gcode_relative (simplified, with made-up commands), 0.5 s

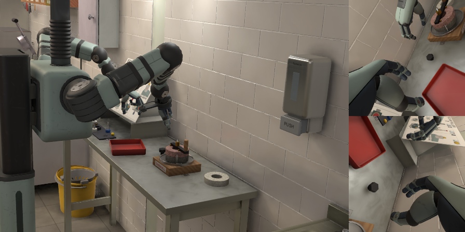R 516 126 893, 33 -9 -94, 37 93 4, 43, tips 12 11 105, 20 67 106, 5 67 105, -8 34 55. L 431 293 912, 0 0 -100, -91 42 0, 50, tips 13 -8 104, 20 -71 105, 6 -70 105, -9 -34 55. Base. Camera -336 -1463 1394, 47 85 -25, 88 -47 5

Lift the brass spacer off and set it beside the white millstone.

T1 G91 G1 X-10.6 Y-77.6 Z16.9 A4.0 B12.5 C-14.8 S43.6
T2 G91 G1 X0.1 Y-0.3 Z0.1 A0.0 B0.0 C0.0 S50.4
